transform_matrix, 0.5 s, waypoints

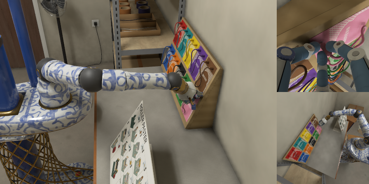R 724 -92 180, 56 46 -69, -80 51 -31, 9, tips 0 -14 147, 12 7 149, -9 4 148. Base. Camera 331 -1135 963, 10 81 -57, 99 -12 -1
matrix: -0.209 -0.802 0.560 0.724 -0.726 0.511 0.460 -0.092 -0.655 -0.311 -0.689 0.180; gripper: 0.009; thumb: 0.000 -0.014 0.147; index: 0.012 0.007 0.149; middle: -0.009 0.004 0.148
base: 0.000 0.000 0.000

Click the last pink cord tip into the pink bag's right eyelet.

matrix: -0.210 -0.800 0.562 0.727 -0.726 0.512 0.459 -0.092 -0.655 -0.311 -0.688 0.179; gripper: 0.000; thumb: 0.000 -0.013 0.147; index: 0.008 0.006 0.147; middle: -0.005 0.003 0.146
